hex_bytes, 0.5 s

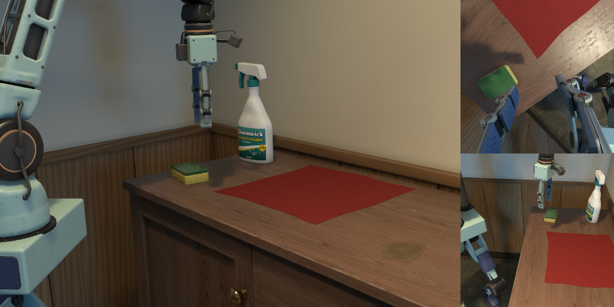R -75 248 1395, -1 100 0, 24 1 -97, 61. Camera 429, -1 24 97, 100 5 0

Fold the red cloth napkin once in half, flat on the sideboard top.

99883EC027E87FD38BCCE
